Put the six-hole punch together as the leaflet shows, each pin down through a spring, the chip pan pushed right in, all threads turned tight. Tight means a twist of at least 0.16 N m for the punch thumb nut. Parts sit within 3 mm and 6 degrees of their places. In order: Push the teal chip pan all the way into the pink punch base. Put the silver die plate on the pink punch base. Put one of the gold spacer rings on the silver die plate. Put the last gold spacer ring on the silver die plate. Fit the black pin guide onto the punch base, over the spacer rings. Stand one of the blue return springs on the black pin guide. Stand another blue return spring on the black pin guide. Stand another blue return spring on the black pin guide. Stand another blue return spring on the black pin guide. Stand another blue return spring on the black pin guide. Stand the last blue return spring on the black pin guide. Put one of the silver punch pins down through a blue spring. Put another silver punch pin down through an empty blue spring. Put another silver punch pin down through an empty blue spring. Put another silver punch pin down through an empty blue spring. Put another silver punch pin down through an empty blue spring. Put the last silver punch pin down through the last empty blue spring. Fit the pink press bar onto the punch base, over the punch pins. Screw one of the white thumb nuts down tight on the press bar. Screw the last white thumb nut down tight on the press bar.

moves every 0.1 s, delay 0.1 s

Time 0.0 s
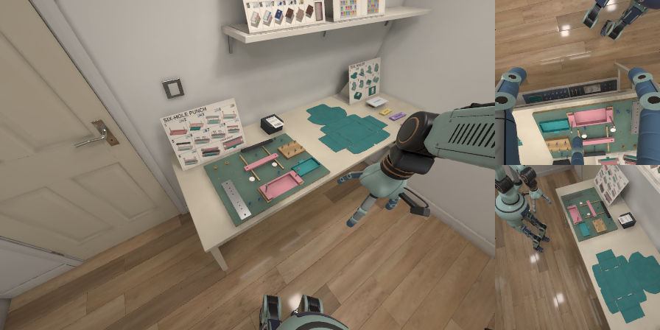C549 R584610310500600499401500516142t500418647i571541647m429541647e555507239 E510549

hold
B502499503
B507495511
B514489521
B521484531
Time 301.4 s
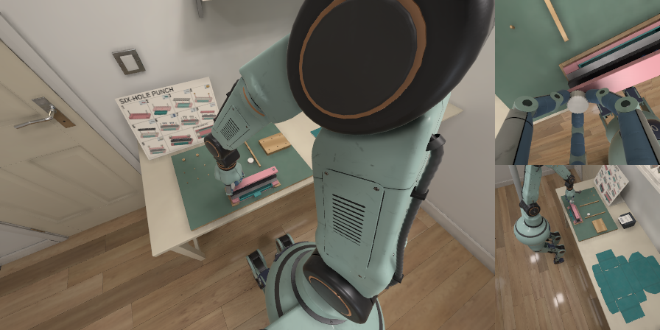C556 R484642324500600500587500450027t500479647i519511647m482511647e524512286 E474556

R500500500500497500500t500495500i504502500m495502500
R500500500500486500500t500497500m497502500
R500500500500472500500
R500500500500458500500
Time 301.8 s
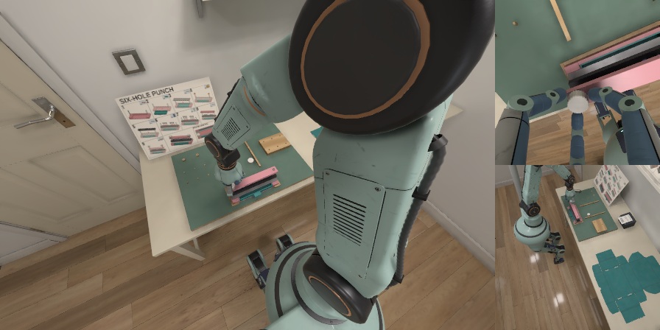C556 R484642324500600500594500465036t500474647i522513647m478513647e524512286 E474556

R500500500500448500500
R500500500500444500500
R500500500501444500500
R500500500501443500500
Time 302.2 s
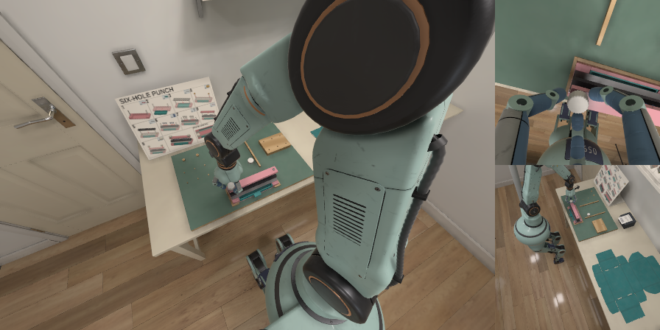C556 R484642324500600500591500541037t500474647i523513647m478513647e524512286 E474556

R500500500500443499500
R500500500500444499500
R500500500500444500500
R500500500500443500500
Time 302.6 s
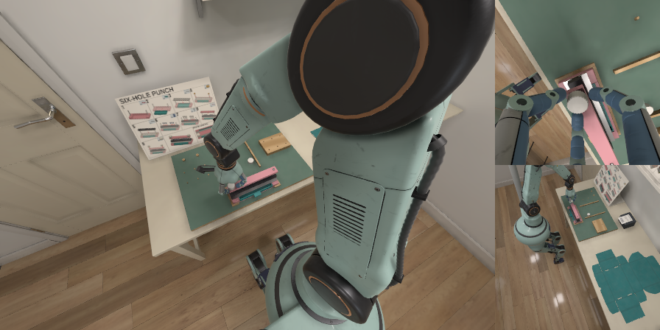C556 R484642324500600500527499596037t500474647i523513647m478513647e524512286 E474556

R500500500500443500500
R500500500500443500500
R500500500500444499500
R500500500500453499500
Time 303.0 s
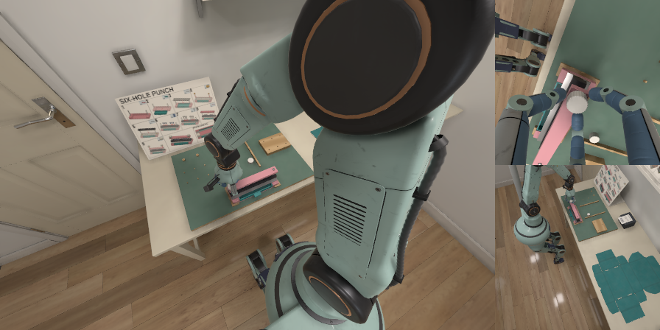C556 R484642324500600500444500583037t500474647i523513647m478513647e524512286 E474556

R500500500500465500500
R500500500500481500500
R500500500500494500500
hold
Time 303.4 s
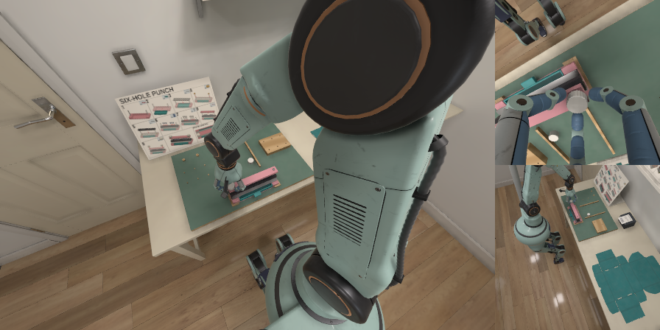C556 R484642324500600500414500552037t500474647i523513647m478513647e524512286 E474556

hold
Rt500506500i494497499m504497500
hold
Rt500506500i495497500m504498500
Rt500501500i496497500m504498500
